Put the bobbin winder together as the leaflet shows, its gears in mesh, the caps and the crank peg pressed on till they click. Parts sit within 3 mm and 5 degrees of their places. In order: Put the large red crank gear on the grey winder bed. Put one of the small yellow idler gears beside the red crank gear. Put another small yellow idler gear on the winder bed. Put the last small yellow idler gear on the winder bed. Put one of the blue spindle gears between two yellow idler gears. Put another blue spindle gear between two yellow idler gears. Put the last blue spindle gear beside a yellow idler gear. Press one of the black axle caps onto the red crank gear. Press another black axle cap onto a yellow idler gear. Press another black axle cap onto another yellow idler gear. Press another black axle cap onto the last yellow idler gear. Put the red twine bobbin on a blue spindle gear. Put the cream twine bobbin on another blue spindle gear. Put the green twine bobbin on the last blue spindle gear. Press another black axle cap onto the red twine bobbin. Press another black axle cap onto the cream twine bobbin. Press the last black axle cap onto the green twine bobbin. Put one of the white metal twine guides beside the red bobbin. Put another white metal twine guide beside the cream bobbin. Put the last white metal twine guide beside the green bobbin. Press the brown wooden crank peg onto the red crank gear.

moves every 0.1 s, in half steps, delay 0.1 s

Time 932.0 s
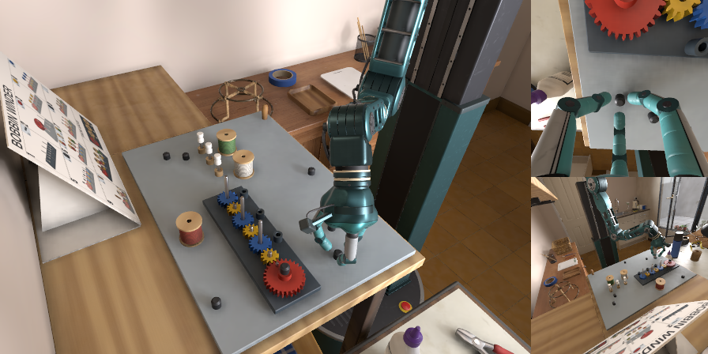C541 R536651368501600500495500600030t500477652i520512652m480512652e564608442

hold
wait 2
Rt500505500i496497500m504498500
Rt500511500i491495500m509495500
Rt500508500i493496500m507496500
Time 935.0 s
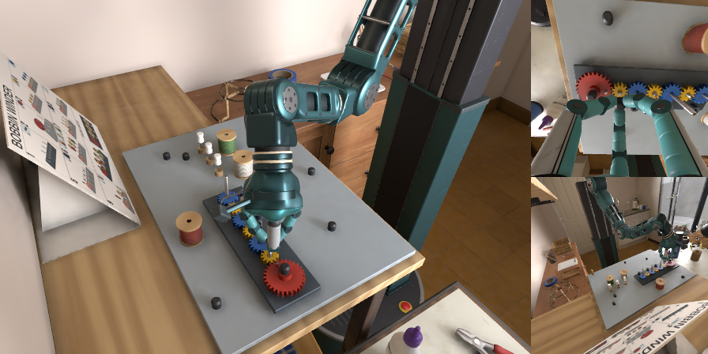C541 R503639362500600503494497600012t500486652i513507652m487507652e544598427

R499526502
R501524503i491494495m509494495
R500514500
R500506500
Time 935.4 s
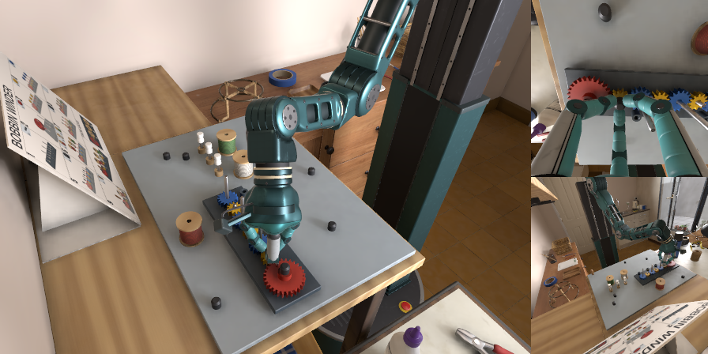C541 R503644362499600503494497600012t500486652i513507652m487507652e545598428

hold
hold
R500502500t500510495i487492493m513491492
R500508500t500519489i475485483m525485482
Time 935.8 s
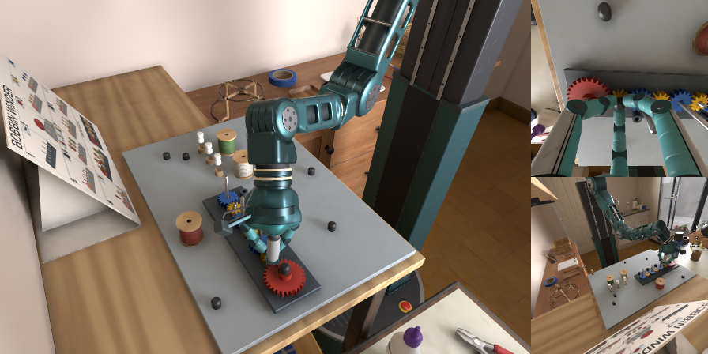C541 R503644362499600503494497600012t500487651i513507652m487507651e545598428

R500514500t500529480i465479469m535479468
R500518500t500529480i465479468m535479468
R500520500i465479468m536479467
R500516500m536478467
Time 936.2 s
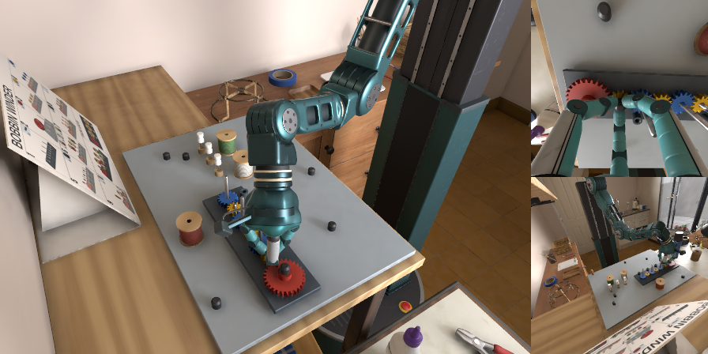C541 R503645362498600502494498600010t500488650i511507650m487507651e545598428

R500502500
R500490500
R500490500
hold
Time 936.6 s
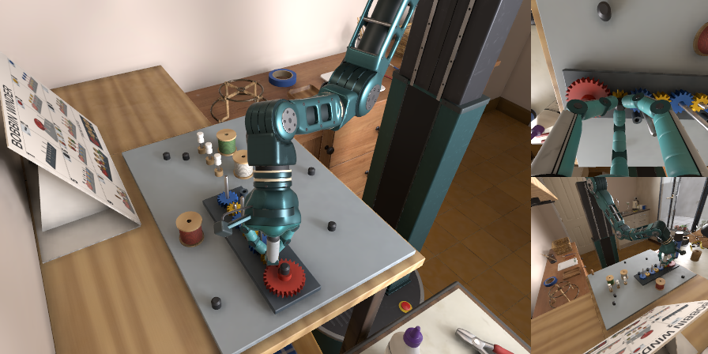C541 R503644362499600503494497600010t500488650i511507651m487507651e545599428

hold
Rt500515492i480488487m521487486
Rt500501500i499500500m500500501
Rt500499500i501500500m499500500
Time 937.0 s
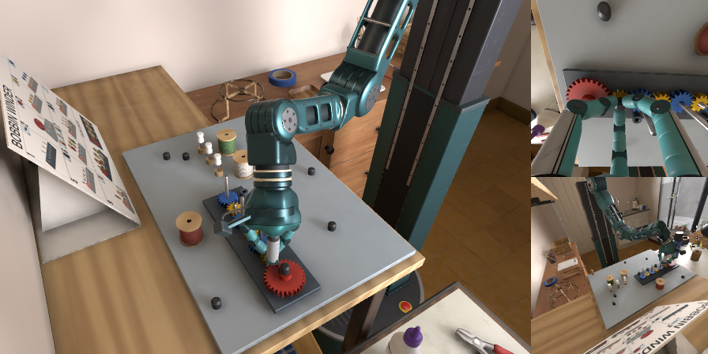C541 R503644362499600503494497600012t500487651i512507652m487508652e545598428

Rt500499499i501500499m499501499
Rt500499499i501500499m499500499
Rt500498499i502501499m499501499
Rt500494501i505503501m496502500
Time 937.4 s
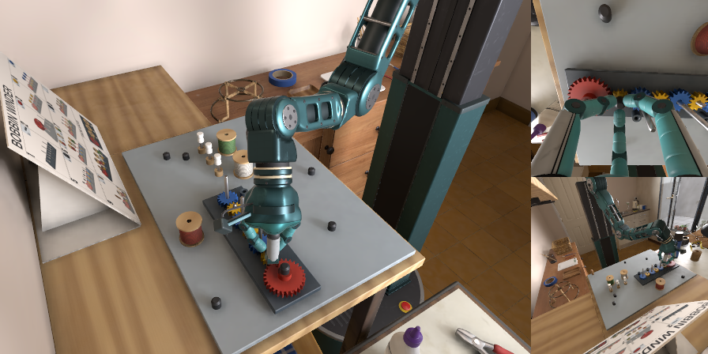C541 R503643362499600502494498600016t500485650i514508651m485509651e545598428

Rt500493501i505503501
Ri504503501m496502501
Rt500496501
R502484501
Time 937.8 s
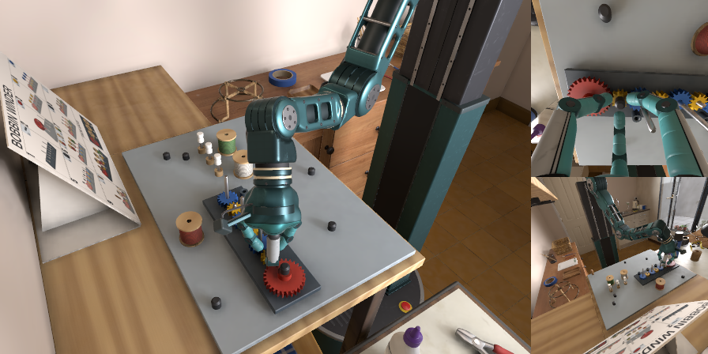C541 R503643362499600502494497600027t500478652i519511652m481511652e545598428

R500456500
R505430502
R515416511500502500500i501500500
R536436527
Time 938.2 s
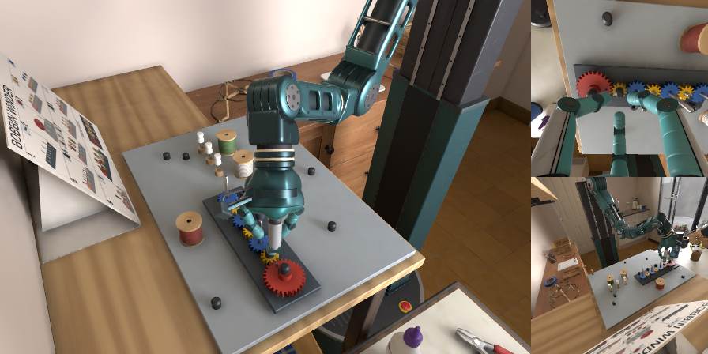C541 R504630363499600502494498600029t500477652i520511652m480511652e544597426

R562478543499502497500
R578518555499502497500
R579540558
R575550556501502498500
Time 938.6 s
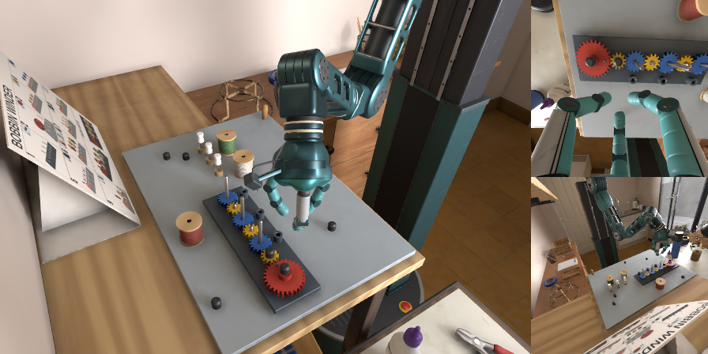C541 R519631374499600501496499600029t500477652i520512652m480511652e554605436

R573554553
R568552549498500499500
R558550542
R541542530
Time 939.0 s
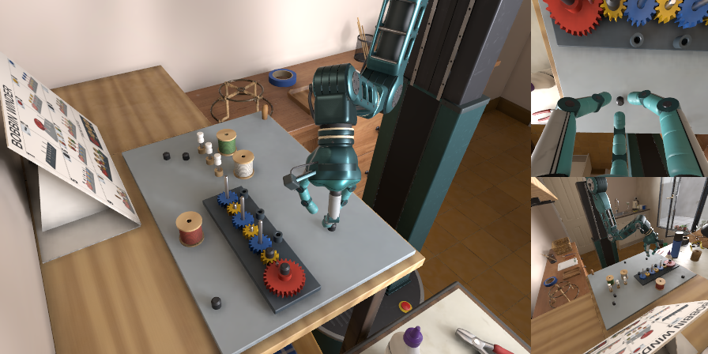C541 R533642384499600500496500600029t500477652i520512652m480511652e567610451

R521530516
R506518505
hold
hold
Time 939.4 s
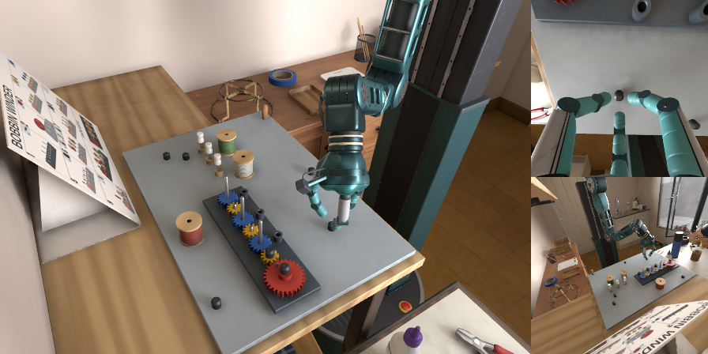C541 R536646386500600500496500600029t500477652i520512652m480511652e570611455

R500500500
hold
hold
R500518500
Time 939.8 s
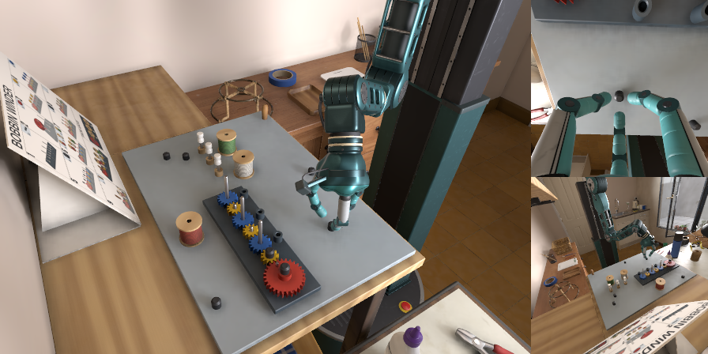C541 R536646386500600500496500600029t500477652i520512652m480511652e570611455

R500532500
R500528500
R500516500
hold
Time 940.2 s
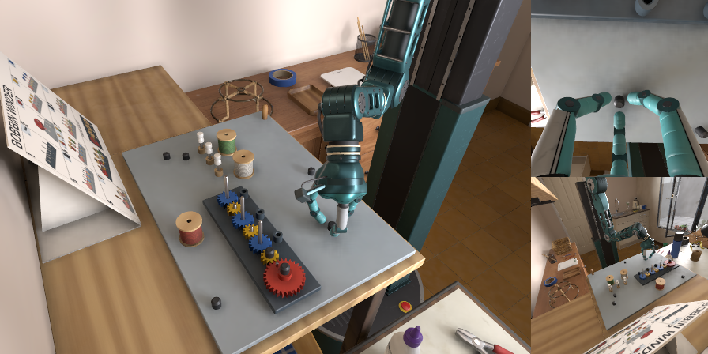C541 R536651386500600500496500600029t500477652i520512652m480511652e571611457

hold
hold
Rt500505500i496498500m504498500
Rt500510500i491495500m509495500
Rt500504500i497498500m503498500
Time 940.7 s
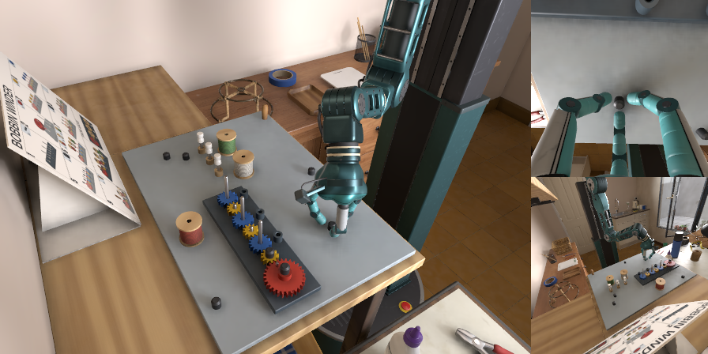C541 R536651386500600500496500600021t500482652i517510652m483510652e571611457

Rt500504499i495497498m506497498
Rt500502500i498499500m502499500
Rt500504501i497498501m503498501
Rt500500499i499500500m501499500
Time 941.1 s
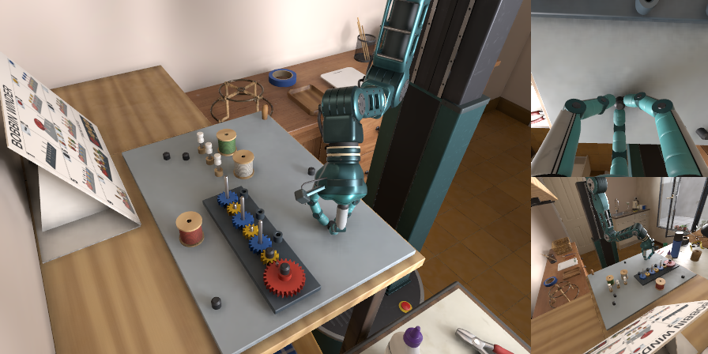C541 R536651386500600500496500600015t500485653i514508653m486508653e571611457

Rt500503497i495497496m506497496
Rt500506496i491495494m510494494
Rt500507497i490495494m510495494
R495486498
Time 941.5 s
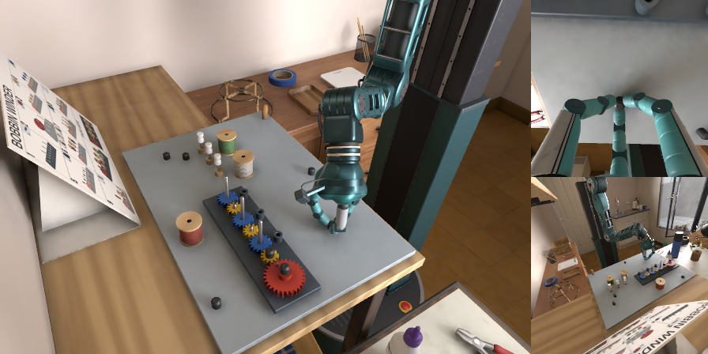C541 R536651386500600500496500600013t500486651i513507651m488507652e571611457

R482462496
R459446492501502498500
R433442487501504498500
R413444482500506500500
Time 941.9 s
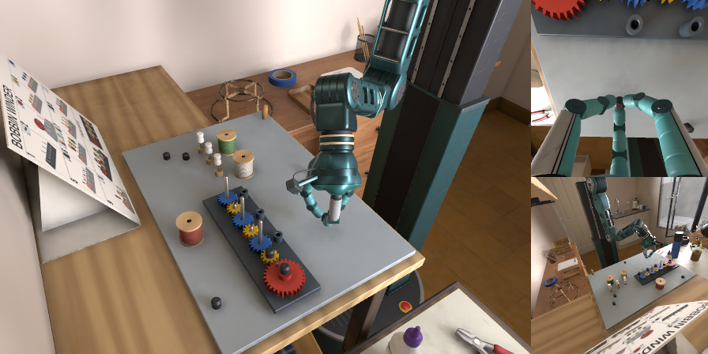C541 R528642385500600500498500600012t500486651i513507651m488507651e565610450

R407448482500504500500
R405450481500502500500
R405452481
R412458482
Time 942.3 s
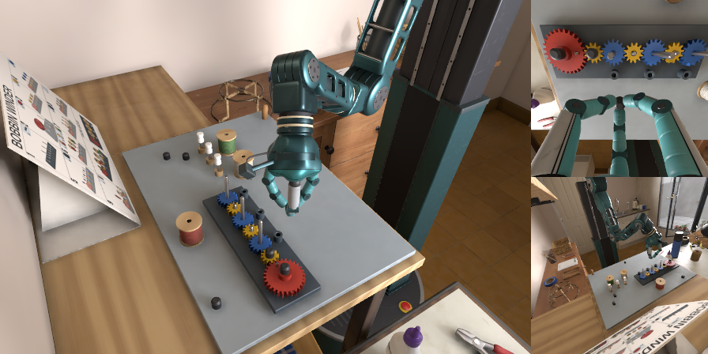C541 R508631380501600500500500600012t500486651i513507651m488507651e550604439

R421468486
R440482488
R466500493
R486508498
